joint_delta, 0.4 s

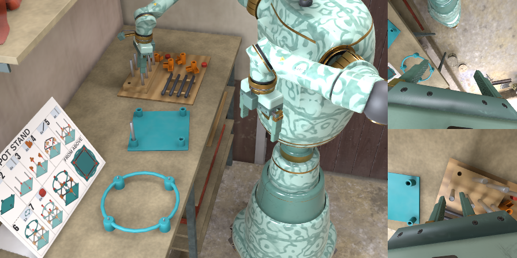R joints 102 79 -122 94 -111 66 0, 429 -506 123, 17 0 -98, -3 -100 0, 34. L joints 147 60 -120 131 154 -107 111, 313 253 379, 0 0 -100, -23 97 0, 110. Torso joints 418. Base. Camera 807 1109 1228, -26 -71 -66, -93 37 -4

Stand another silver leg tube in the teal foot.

R467486498483512458515500 B500500500
